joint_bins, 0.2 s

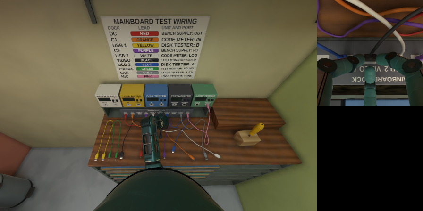R joints -8 11 99 -37 -87 -42, 595 -10 65, 78 1 -62, 30 87 39, 16, tips 0 -18 152, 17 10 152, -10 5 150. Torso joints 722. Base. Head 0 50. Camera 107 0 763, 64 0 -77, 0 -100 0

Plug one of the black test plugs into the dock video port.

128 130 125 128 127 128 0 128 128 128 128 128 128 128 128 128 128 128 128 128 128 128
